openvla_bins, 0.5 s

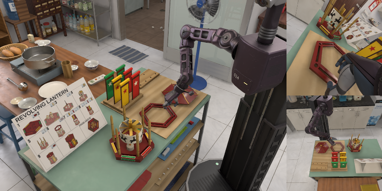R 162 74 1534, 0 78 62, -93 24 -29, 30, tips 13 10 92, 13 68 94, 5 37 63, -8 34 55, -18 33 50. Base. Camera 1049, 0 -78 -62

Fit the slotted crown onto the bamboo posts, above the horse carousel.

128 136 135 128 128 128 86 128 129 126 128 126 125 128 128 129 128 128 128 128 128 128 128 128 128
